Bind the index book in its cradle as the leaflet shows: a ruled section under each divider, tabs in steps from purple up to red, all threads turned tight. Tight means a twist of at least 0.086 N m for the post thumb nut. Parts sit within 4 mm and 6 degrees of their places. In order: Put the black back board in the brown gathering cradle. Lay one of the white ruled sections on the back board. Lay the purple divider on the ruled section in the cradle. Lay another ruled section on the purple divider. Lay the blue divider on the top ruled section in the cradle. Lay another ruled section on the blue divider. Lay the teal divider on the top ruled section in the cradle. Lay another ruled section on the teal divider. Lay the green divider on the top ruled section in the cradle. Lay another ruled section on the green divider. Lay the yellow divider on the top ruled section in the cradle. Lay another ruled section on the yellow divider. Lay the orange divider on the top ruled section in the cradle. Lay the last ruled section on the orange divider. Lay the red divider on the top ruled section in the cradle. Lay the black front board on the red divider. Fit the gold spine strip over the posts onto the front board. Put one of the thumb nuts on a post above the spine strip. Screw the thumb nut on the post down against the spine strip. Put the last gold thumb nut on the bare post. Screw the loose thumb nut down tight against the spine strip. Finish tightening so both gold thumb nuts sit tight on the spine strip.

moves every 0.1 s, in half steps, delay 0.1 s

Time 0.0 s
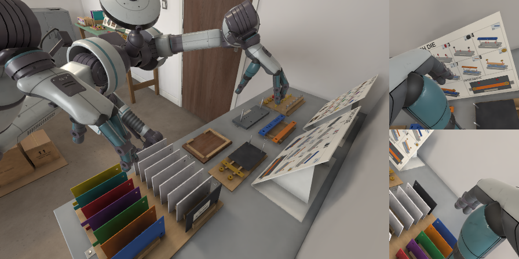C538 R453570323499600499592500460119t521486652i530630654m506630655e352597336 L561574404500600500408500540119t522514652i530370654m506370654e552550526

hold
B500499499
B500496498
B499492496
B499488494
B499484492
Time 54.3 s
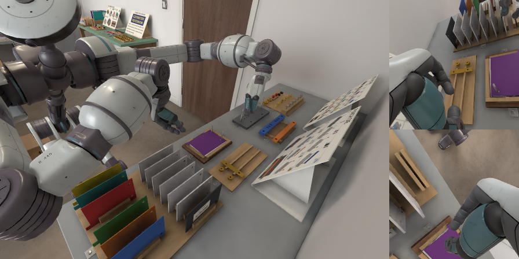C538 R489611395570571494441563550004t521540653i524576655m509554592e416588298 L562604422500600500530500595012t524465633i526419635m508446593e503573527

R467484447531510520500
R468488444529510521500
R468488444529510521500
R468488444531508520500
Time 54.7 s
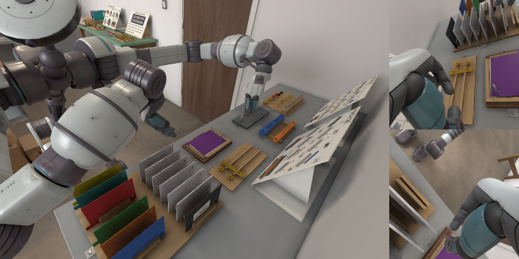C538 R480607383558581509437537568004t521540653i524576655m509554592e401597287 L562604421500600500530500595012t524465633i526419635m508446593e503573527

R468488444532508521500
R467490443531510522500
R468490444529510521500
R467498447529508521500
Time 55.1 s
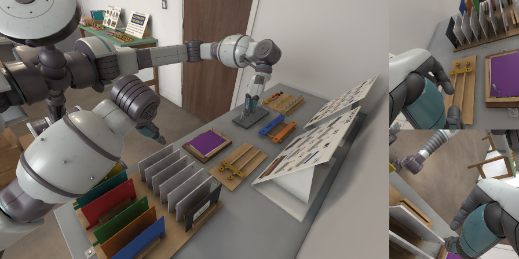C538 R473605372547585523438514577004t521540653i524576655m509554592e391604282 L562604421500600500530500595012t524465633i526419635m508446593e503573527

R466508448529508521500
R467518453528508519500
R470526458524508517500
R477524467518506512500
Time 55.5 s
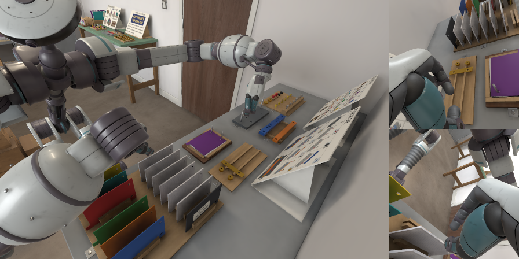C538 R465607361536584541443485581004t521540653i524576655m509554592e374615278 L562604421500600500530500595012t524465633i526419635m508446593e503573527

R486516480513502508500
R494508492
R497504500501500502500
hold
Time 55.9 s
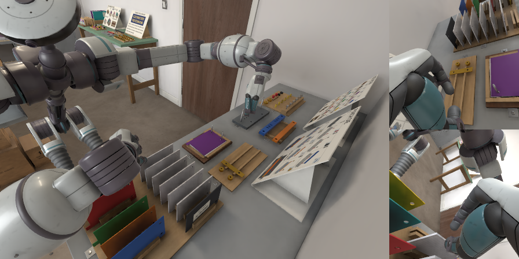C538 R462610357533582547446476580004t521540653i524576655m509554592e370618278 L562604421500600500530500595012t524465633i526419635m508446593e503573527

hold
R505494507496500498500
R510488517491498494500
R516480533483494490500
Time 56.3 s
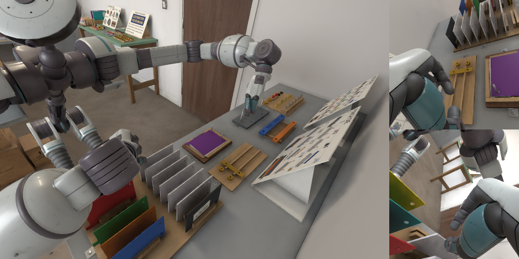C538 R462609358534583545446478581004t521540653i524576655m509554592e372616278 L562604421500600500530500595012t524465633i526419635m508446593e503573527

R521476544478494486500
R526480550474494484500
R526488555473492482500
R525498560472490481500
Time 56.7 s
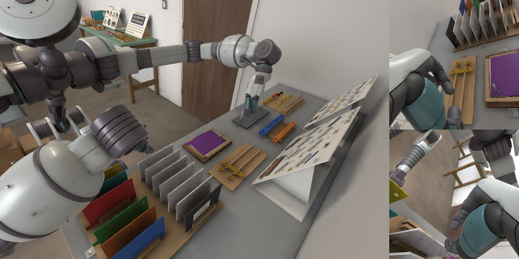C538 R468605368540586532440498580004t521540653i524576655m509554592e385607280 L562604421500600500530500595012t524465633i526419635m508446593e503573527

R525506560471492479500
R525512560471492479500
R524512562471492479500
R525512563471490479500
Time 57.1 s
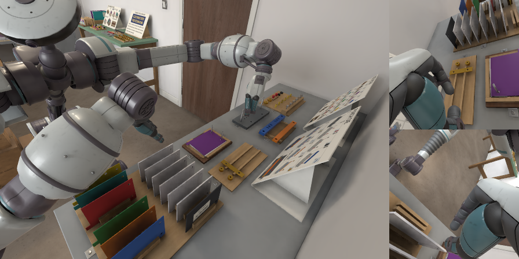C538 R473606379550585518437521575004t521540653i524576655m509554592e394602284 L562604421500600500530500595012t524465633i526419635m508446593e503573527

R527512562472490481500
R525514560472492481500
R524514562471492479500
R524514562471492479500
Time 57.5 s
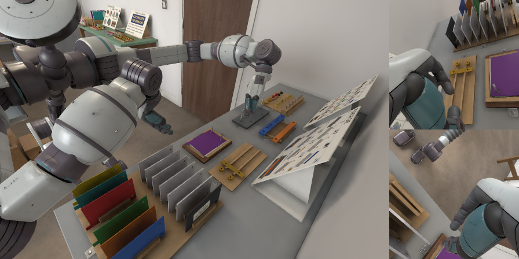C538 R479609392561579504437546563004t521540653i524576655m509554592e408593292 L562604421500600500530500595012t524465633i526419635m508446593e503573527

R524518559471490479500
R523528550472490481500
R522540541472492481500
R521554534471492479500
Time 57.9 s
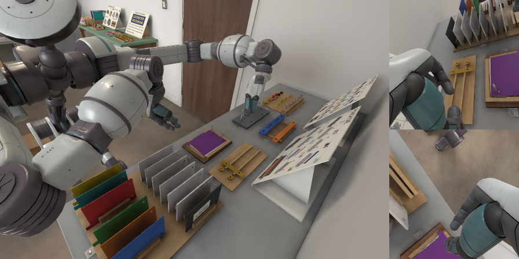C538 R485613404573568492442567546004t521540653i524576655m509554592e421585303 L562604421500600500530500595012t524465633i526419635m508446593e503573527

R521564527472492481500
R518566522474492484500
R516560516478492486500
R514550510485494489500
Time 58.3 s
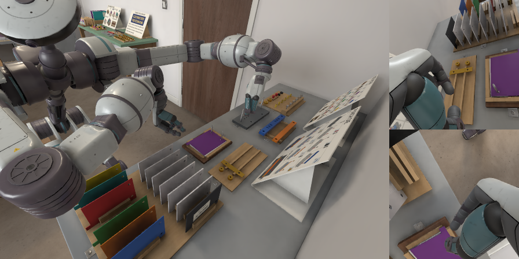C538 R490625410582554483451583526004t521540653i524576655m509554592e428584311 L562604421500600500530500595012t524465633i526419635m508446593e503573527

R513540505491498494500
R512528499
R512518496
R511510495
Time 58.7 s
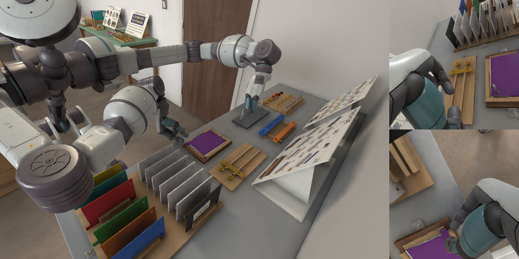C538 R494634411585548481455587518004t521540653i524576655m509554592e431586315 L562604421500600500530500595012t524465633i526419635m508446593e503573527

R510504493e497494495
R507500493
R507498493
R505502494
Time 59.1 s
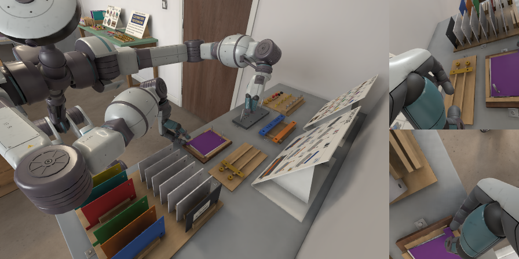C538 R496635410585548481455587518004t521540653i524576655m509554592e430585314 L562604421500600500530500595012t524465633i526419635m508446593e503573527

hold
R502500499
hold
hold
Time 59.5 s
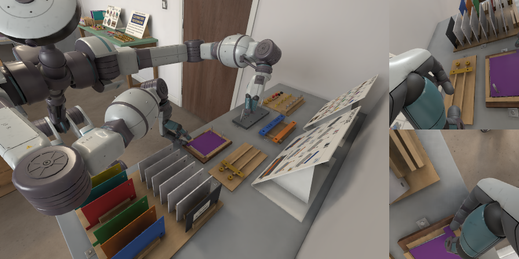C538 R497635409585549481455587519004t521540653i524576655m509554592e430585314 L562604421500600500530500595012t524465633i526419635m508446593e503573527

hold
R496496501
R493490500
R486476498505500504500
R483462493510502507500
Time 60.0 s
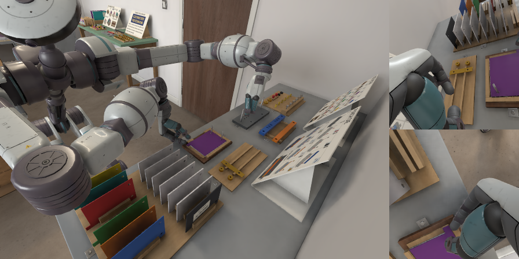C538 R495632409585550482454586520004t521540653i524576655m509554592e429585313 L562604421500600500530500595012t524465633i526419635m508446593e503573527

R482446485517506510500
R482436481523508515500
R481430477527508518500
R483432473528508519500
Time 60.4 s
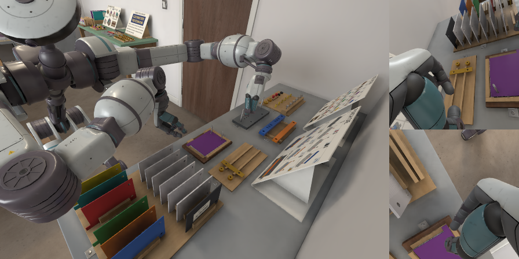C538 R490619405578561487447577535004t521540653i524576655m509554592e424584306 L562604421500600500530500595012t524465633i526419635m508446593e503573527

R480444465528508519500
R478458459528508519500
R475472451530510518500e449524453
R474482445530510518500
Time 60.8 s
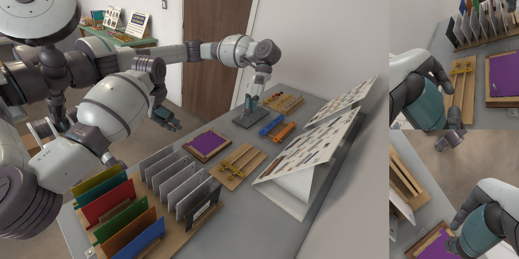C538 R486610398569572495440561551004t521540653i524576655m509554592e418586300 L562604421500600500530500595012t524465633i526419635m508446593e503573527

R472486444528508519500
R472488444528508519500
R472488444529510521500
R472488444529510521500
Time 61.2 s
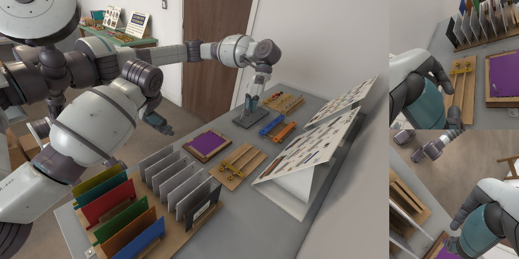C538 R478607385557582509437537568004t521540653i524576655m509554592e402596288 L562604421500600500530500595012t524465633i526419635m508446593e503573527

R474488442528508519500
R473490441528508519500
R471490442528508519500
R472492444528508519500
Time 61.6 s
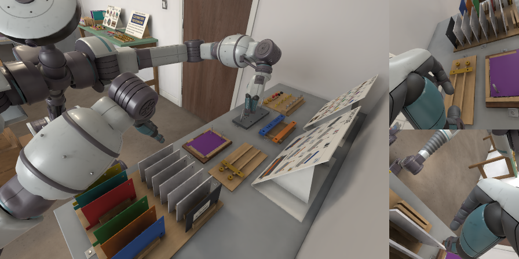C538 R471605373546585524438512577004t521540653i524576655m509554592e389603282 L562604421500600500530500595012t524465633i526419635m508446593e503573527

R474500445528508519500
R473510448528508519500
R473520451525508519500
R476524456523508515500
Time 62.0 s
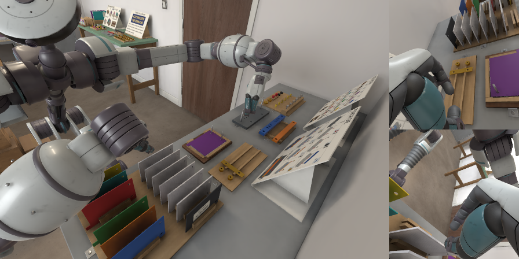C538 R465606362536584539443487581004t521540653i524576655m509554592e376612278 L562604421500600500530500595012t524465633i526419635m508446593e503573527

R482522468518506512500
R488516479511502509500
R494508492
hold
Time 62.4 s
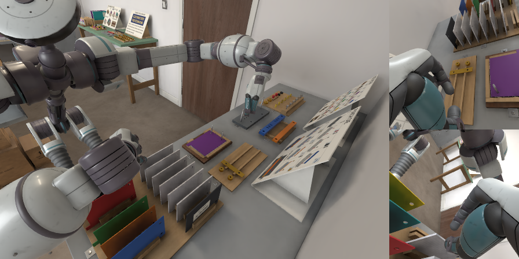C538 R462609357532582547446476581004t521540653i524576655m509554592e370617277 L562604421500600500530500595012t524465633i526419635m508446593e503573527

hold
hold
R500506500500502500500
R500514500
